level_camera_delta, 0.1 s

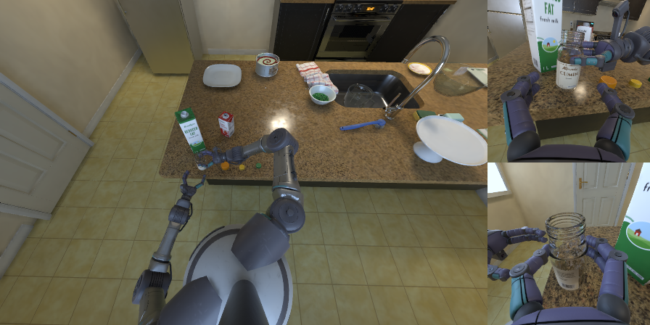R -191 618 367, -99 10 -10, -10 -1 99, 36, tips 0 -24 96, 8 23 97, -8 23 97. L -207 634 301, 21 4 98, 98 0 -21, 66, tips 0 39 96, 8 -38 97, -8 -39 97. Camera 1603, 0 87 50, 100 0 0

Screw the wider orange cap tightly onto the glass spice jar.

R500506499500500500485t500518495i500485496m500485497 L500500500500500500501t500500500i500500500m500500500
